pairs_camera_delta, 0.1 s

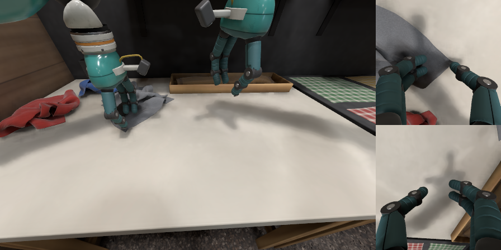R 91 -94 278, 0 70 71, -39 -66 65, 36, tips 0 -27 146, 12 26 147, -12 26 147. L -159 -26 325, 0 73 68, 5 68 -73, 40, tips 0 29 146, 12 -28 146, -12 -27 146. Base. Head -3 40. Camera 223, 0 -77 -64

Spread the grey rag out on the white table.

R: grip=+1 thumb thumb_x=+0 thumb_y=+0 thumb_z=+0 index index_x=+0 index_y=+0 index_z=+0 middle middle_x=+0 middle_y=+0 middle_z=+0 | L: position x=-1 y=+2 z=+6 thumb thumb_x=+0 thumb_y=+0 thumb_z=+0 index index_x=+0 index_y=+0 index_z=+0 middle middle_x=+0 middle_y=+0 middle_z=+0 | base forward=+0 left=+0 turn_left=+0.0 | head pan=+0.1 tilt=-0.2
